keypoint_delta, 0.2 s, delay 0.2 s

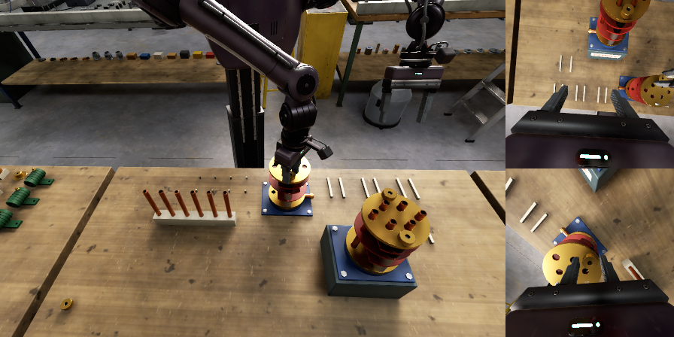R 88 540 456, 0 100 0, -63 0 -78, 39. L 363 388 505, -2 92 -39, -100 0 5, 82. Base. Camera 736, -3 75 67, 100 4 0

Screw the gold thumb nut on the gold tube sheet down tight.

R501499499447500512550500490 L500500501 B500500500
